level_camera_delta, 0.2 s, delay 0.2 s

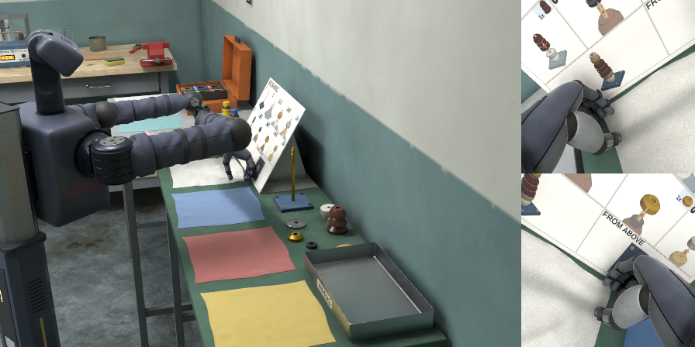R -93 824 2028, -4 100 4, 97 3 23, 35, tips 15 23 124, 21 74 126, 4 74 126, -12 66 121, -28 69 109. L -151 826 2237, -2 100 -6, -97 -4 -23, 31, tips 15 -25 125, 21 -69 126, 4 -73 126, -13 -69 122, -28 -71 110. Base. Camera 843, -1 37 93, 100 2 0

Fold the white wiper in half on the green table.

R493470499501500498561t500472500i500525499m501546491r500533500l500526498 L493473494500500499559t500530499i500470499m500472499r500471500l500472496 B500500500
